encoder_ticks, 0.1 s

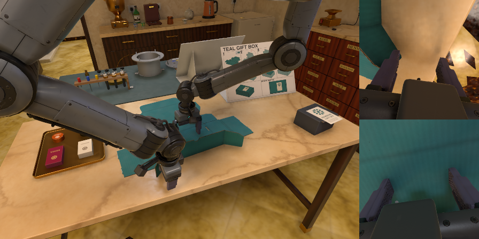R joints -1 1 -37 72 1 -70 56, 320 -33 815, 0 0 -100, -34 -94 0, 93. L joints 34 48 -121 105 11 -49 -8, 181 204 849, 26 -10 -96, -90 33 -28, 62. Torso joints 672. Base. Camera -209 485 1402, 61 -55 -57, -69 -72 -4
2032,2055,1625,2863,2065,1251,2682,93,2433,2595,668,3245,2172,1495,1959,62,672,0,0,2048

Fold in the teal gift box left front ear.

2032,2054,1624,2846,2066,1264,2683,94,2431,2570,708,3184,2109,1529,1996,62,672,0,0,2048
